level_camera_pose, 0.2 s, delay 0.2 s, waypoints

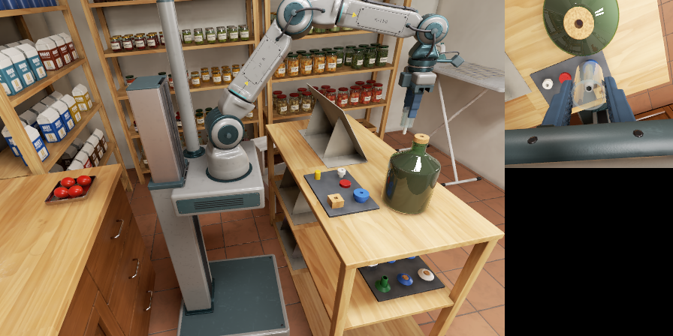R 455 336 815, -1 100 -1, -11 -1 -99, 34. Base. Camera 1488, -3 53 85, 100 6 0
R614584454499600499489499401034 B500500500

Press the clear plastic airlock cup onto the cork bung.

R629579454500600499489499401024
